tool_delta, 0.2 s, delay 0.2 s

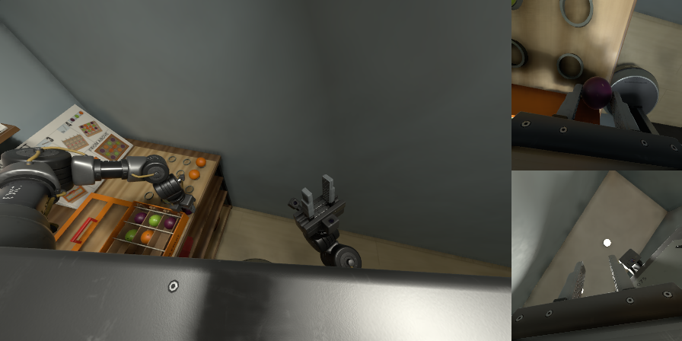R 122 299 158, -29 -94 19, -84 15 -51, 40. L -309 737 287, 0 100 -1, 97 0 -23, 47. Base. Camera 780, 0 83 56, 100 0 0

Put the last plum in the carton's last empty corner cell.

L500501456500500500495 B500500500
